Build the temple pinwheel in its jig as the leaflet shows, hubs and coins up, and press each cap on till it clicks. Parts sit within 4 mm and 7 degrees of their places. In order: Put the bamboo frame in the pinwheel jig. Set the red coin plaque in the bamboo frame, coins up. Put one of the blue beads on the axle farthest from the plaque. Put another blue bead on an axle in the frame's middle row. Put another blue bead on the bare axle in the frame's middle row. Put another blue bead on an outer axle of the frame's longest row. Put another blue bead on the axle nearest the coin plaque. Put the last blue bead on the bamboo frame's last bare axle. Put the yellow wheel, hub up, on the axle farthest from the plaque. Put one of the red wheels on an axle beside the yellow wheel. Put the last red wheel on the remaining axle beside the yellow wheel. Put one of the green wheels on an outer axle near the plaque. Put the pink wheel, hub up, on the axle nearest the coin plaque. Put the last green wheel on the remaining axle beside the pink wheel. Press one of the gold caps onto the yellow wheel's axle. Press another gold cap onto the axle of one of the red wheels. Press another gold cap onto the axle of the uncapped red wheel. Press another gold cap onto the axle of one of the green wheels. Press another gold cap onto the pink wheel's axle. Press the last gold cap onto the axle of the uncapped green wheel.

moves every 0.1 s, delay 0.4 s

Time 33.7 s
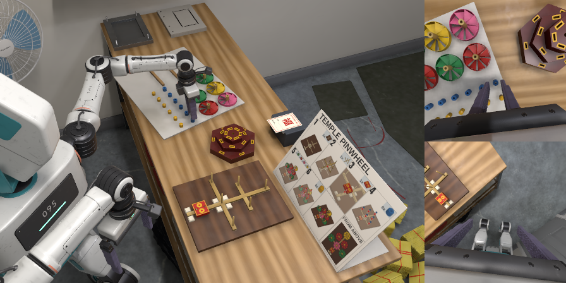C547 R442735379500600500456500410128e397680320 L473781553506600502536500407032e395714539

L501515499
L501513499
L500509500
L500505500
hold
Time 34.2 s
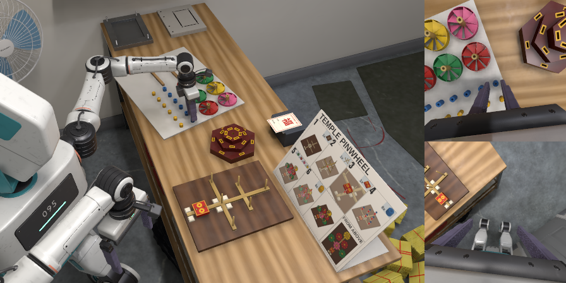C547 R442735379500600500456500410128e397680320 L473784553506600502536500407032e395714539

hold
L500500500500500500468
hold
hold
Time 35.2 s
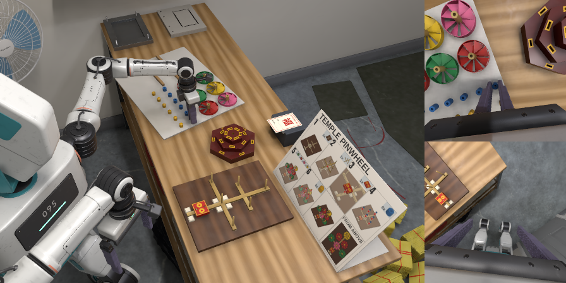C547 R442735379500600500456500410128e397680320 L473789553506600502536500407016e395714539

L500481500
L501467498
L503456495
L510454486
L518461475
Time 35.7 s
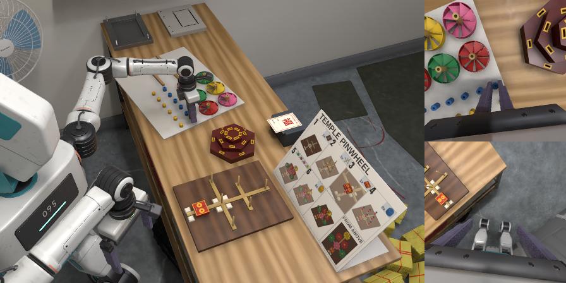C547 R442735379500600500456500410128e397680320 L473786553507600502536500407017e395714539

L526475465e529504498
L532488459
L534496456500500500500
L533499456
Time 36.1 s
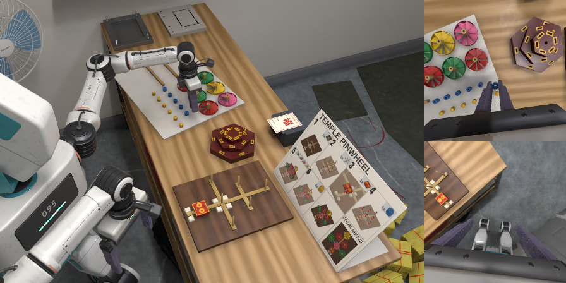C547 R442735379500600500456500410128e397680320 L476768549507600502536500407017e397712539

L533500455
L533501456
L533501456
L533500456
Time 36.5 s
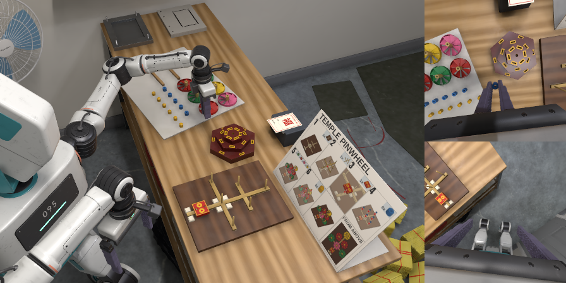C547 R442735379500600500456500410128e397680320 L489763531506600503536500407017e411714537

L534499456
L534500456
L533500456
L533500456e536503466
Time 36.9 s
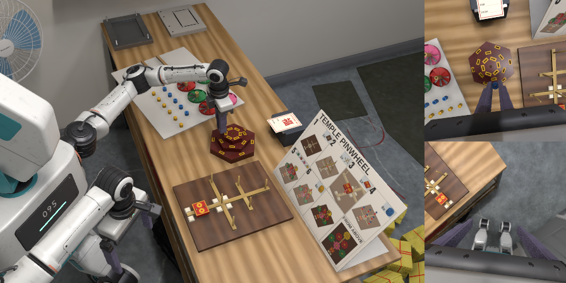C547 R442735379500600500456500410128e397680320 L504763511506600502536500407017e429718531

L533500456
L533500456
L532501458
L529502462
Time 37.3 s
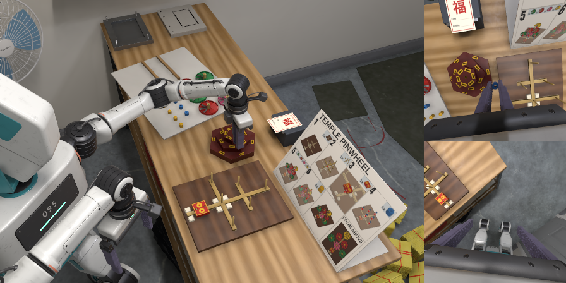C547 R442735379500600500456500410128e397680320 L518763492506600502536500407017e447723518

L524507468
L520512475
L513515485
L507516492
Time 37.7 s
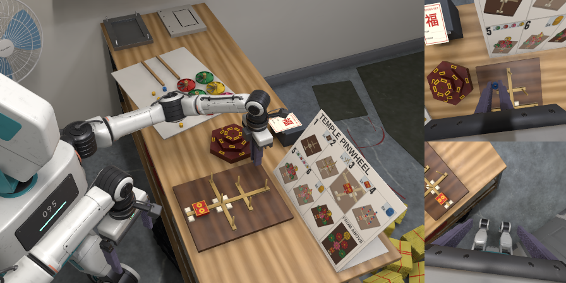C547 R442735379500600500456500410128e397680320 L532763473506600502536500407017e462723499

L503511498
hold
hold
hold
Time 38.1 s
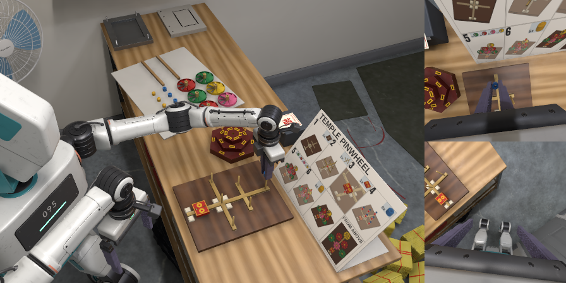C547 R442735379500600500456500410128e397680320 L539768463506600502536500407017e467722486

L500502500
L500505500
L500507500
L500508500
L499512500
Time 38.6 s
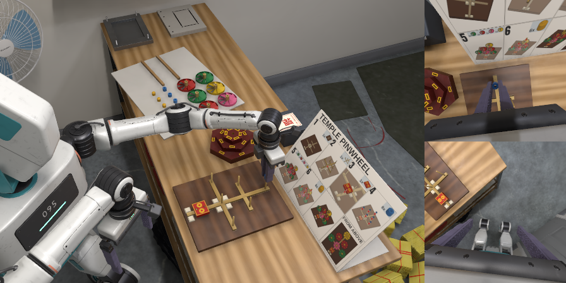C547 R442735379500600500456500410128e397680320 L540770463507600502536500407017e467724486

L499518500
L500521500
L500522500
L500518499
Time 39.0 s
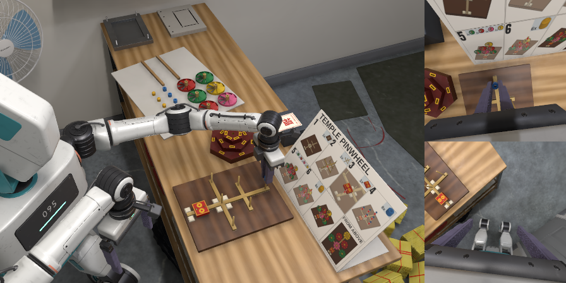C547 R442735379500600500456500410128e397680320 L540773463507600502536500407017e467725487

L500512500500500500513e499503502
L500506500e499499502
L500502500
hold
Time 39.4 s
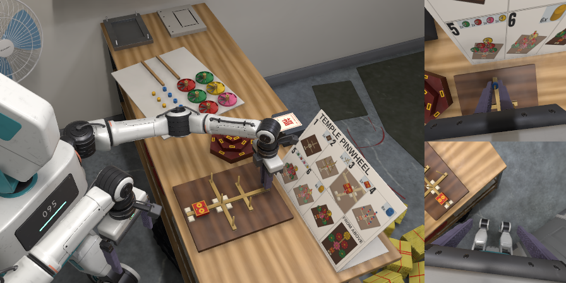C547 R442735379500600500456500410128e397680320 L539781463506600502536500407017e466729488

hold
hold
L500492500
L500482500
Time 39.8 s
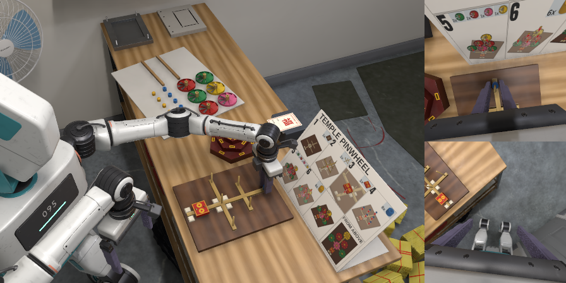C547 R442735379500600500456500410128e397680320 L539785463507600502536500407030e466730488

L500468500
L499458501500500500503
L494459507
L488467516
L480481528
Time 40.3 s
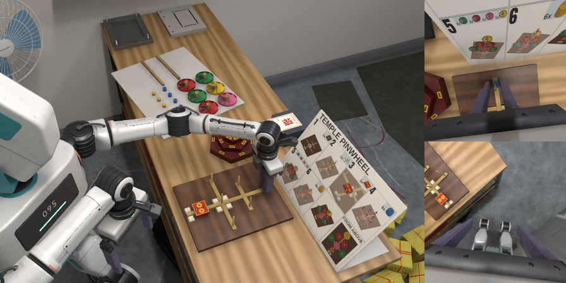C547 R442735379500600500456500410128e397680320 L539781463506600502536500407030e466728488

L472494538500500501500
L469501543500500502500
L468502543
L468502542499500502500e468498541
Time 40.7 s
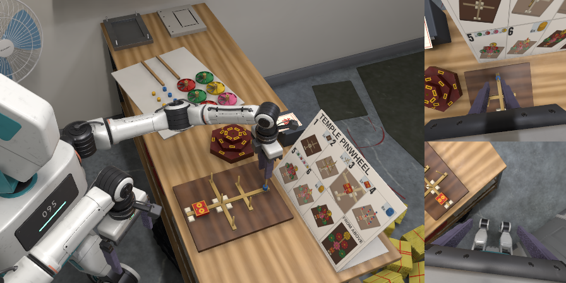C547 R442735379500600500456500410128e397680320 L537765467507600502536500407033e466722490

L468501543
L468501543
L468502543
L468501543500500502500
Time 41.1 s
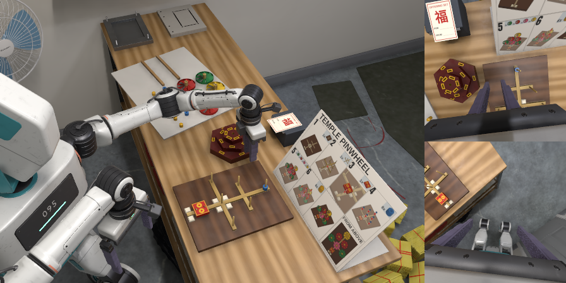C547 R442735379500600500456500410128e397680320 L524763484506600502536500407033e456724508

L469501542499500502500
L469501542
L468501543
L468501543500500502500
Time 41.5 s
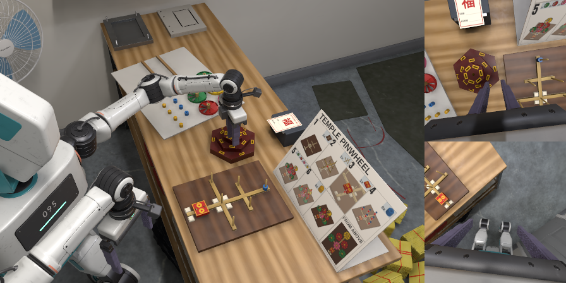C547 R442735379500600500456500410128e397680320 L510764503505600502536500407033e440721524

L468501542e468491510
L469502542e469493508
L468501543500500501500e469495507
L468503543
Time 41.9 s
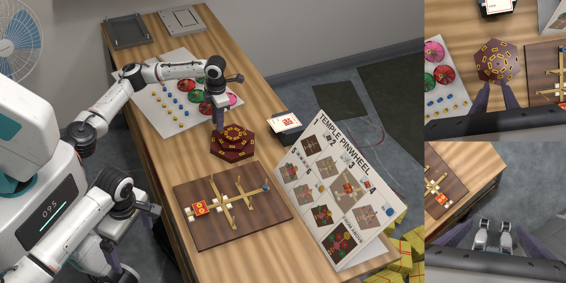C547 R442735379500600500456500410128e397680320 L497764522504600501536500407033e423716533

L469507541499499502500
L472512537
L477516533
L481523527
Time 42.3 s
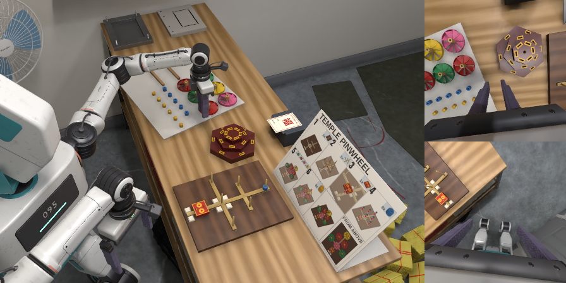C547 R442735379500600500456500410128e397680320 L483765541502600501536500407033e408713537

L485529520
L491527512
L496519505
L499510501
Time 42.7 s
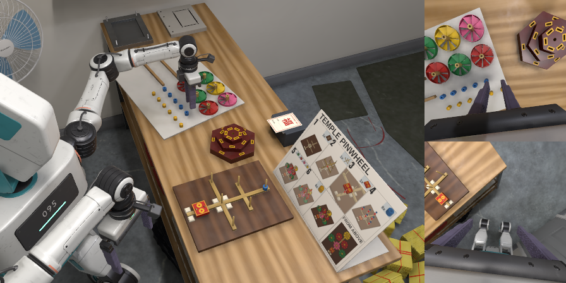C547 R442735379500600500456500410128e397680320 L471770557500600499536499407033e399711539

hold
hold
hold
hold
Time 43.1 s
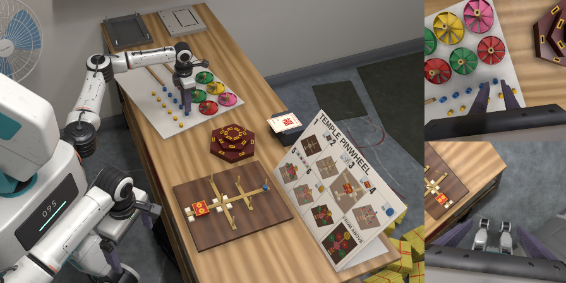C547 R442735379500600500456500410128e397680320 L467781563500600500536500407033e396712539

L501503500
L501508500
L500513500
L500515500
L500513500
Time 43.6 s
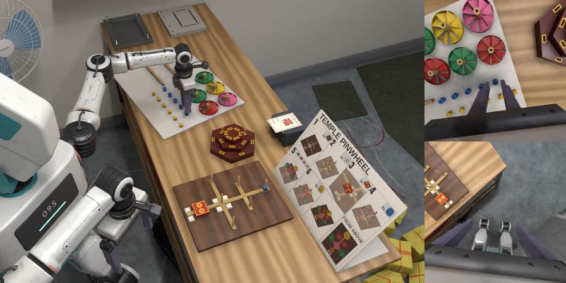C547 R442735379500600500456500410128e397680320 L466781563500600500536500407033e396712539

L500509500
L500504500
hold
hold
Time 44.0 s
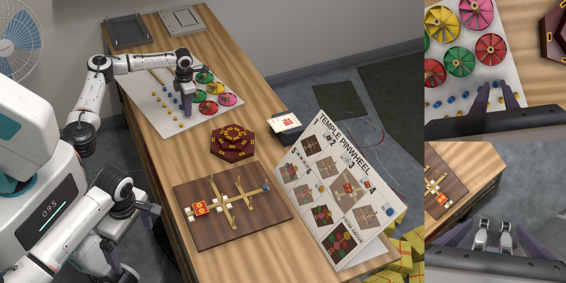C547 R442735379500600500456500410128e397680320 L467787563500600500536500407033e396713539

L500500500500500500467
hold
hold
hold
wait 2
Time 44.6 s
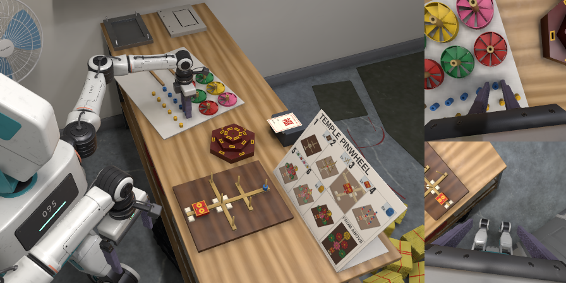C547 R442735379500600500456500410128e397680320 L467789563500600500536500407033e396713539

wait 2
L500493500
L500483500
L500468499e499499500
L502456495e500495499
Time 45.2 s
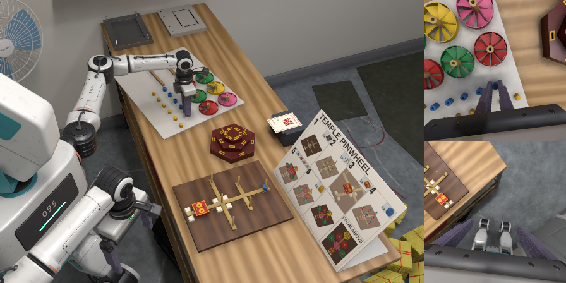C547 R442735379500600500456500410128e397680320 L467789563500600500536500407017e396713539

L507455486e506493499
L512460474
L518473463
L522486456
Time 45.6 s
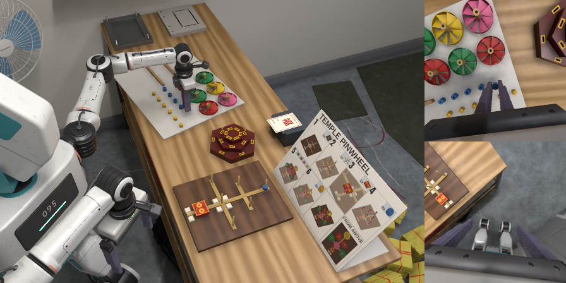C547 R442735379500600500456500410128e397680320 L467778563500600500536500407017e396713539

L525495452
L525499451
L524500451
L524500451
